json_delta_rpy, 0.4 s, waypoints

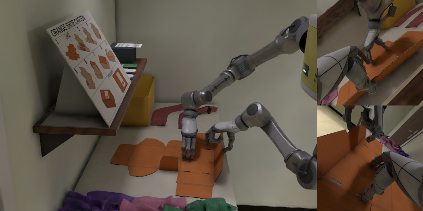R 534 -179 17, 2 2 -100, 13 99 2, 98, tips 9 -6 134, 25 109 135, 7 109 135, -11 109 131. L 434 -98 81, 21 -7 -97, -93 30 -22, 39, tips 13 -13 128, 16 -89 129, 7 -47 80, -10 -44 71. Base. Camera 673 1338 803, 0 -94 -35, -100 -1 1

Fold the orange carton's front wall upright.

{"right": {"position": {"x": -1.9, "y": -5.2, "z": -17.0}, "rotation": {"roll": -1.6, "pitch": 1.2, "yaw": -0.3}, "grip": 0.80, "thumb": {"thumb_x": 0.9, "thumb_y": 4.5, "thumb_z": 1.0}, "index": {"index_x": -0.1, "index_y": -0.2, "index_z": 0.0}, "middle": {"middle_x": 2.0, "middle_y": -11.7, "middle_z": 2.8}, "ring": {"ring_x": 0.0, "ring_y": 0.3, "ring_z": 0.0}}, "left": {"position": {"x": 29.2, "y": 5.4, "z": 11.1}, "rotation": {"roll": 0.0, "pitch": 0.1, "yaw": 0.0}, "grip": 0.37, "thumb": {"thumb_x": 0.0, "thumb_y": 0.1, "thumb_z": 1.0}, "index": {"index_x": 0.0, "index_y": 0.1, "index_z": 0.0}, "middle": {"middle_x": 0.0, "middle_y": 0.0, "middle_z": -0.1}, "ring": {"ring_x": 0.0, "ring_y": 0.0, "ring_z": 0.1}}}
